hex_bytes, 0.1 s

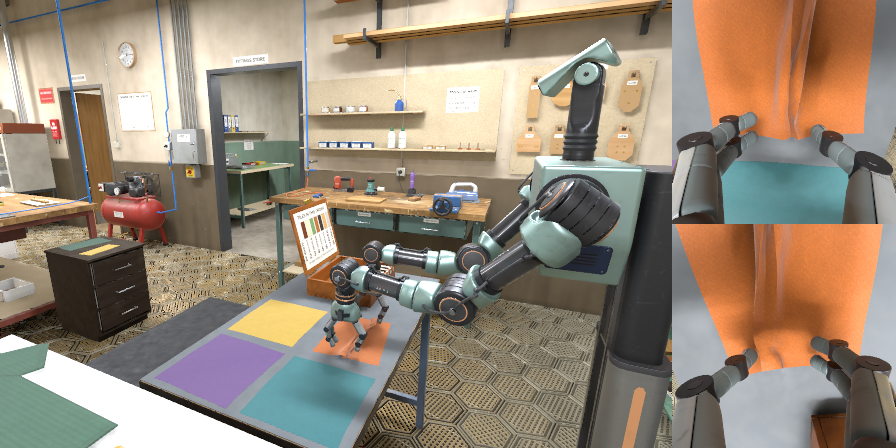R 114 629 1185, -5 100 -5, -90 -2 43, 58, tips 0 -38 145, 12 37 147, -12 37 146. L 27 620 1001, 0 100 7, 90 3 -43, 58, tips 0 38 145, 12 -37 147, -12 -37 147. Base. Camera 1458, 0 24 97, 100 0 0

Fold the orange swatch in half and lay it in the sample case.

7F77DA805800800800A6F80080F8008008008008008008007F880F8207F48097FF9C1800800800800800800800800800800800800
